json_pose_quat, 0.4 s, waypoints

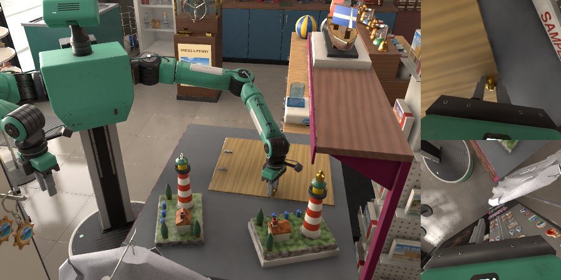R 631 -198 337, 0 1 -100, 88 48 1, 28. L 597 569 26, 1 0 -100, 45 -90 1, 24. Base. Camera 1501 -85 954, -78 33 -53, 41 91 -2
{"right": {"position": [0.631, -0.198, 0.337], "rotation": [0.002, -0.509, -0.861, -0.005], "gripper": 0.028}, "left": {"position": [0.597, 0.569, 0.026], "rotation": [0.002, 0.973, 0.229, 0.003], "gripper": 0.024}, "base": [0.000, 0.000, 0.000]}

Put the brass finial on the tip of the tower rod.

{"left": {"position": [0.573, 0.459, 0.144], "rotation": [0.000, 0.914, 0.406, 0.003], "gripper": 0.001}}
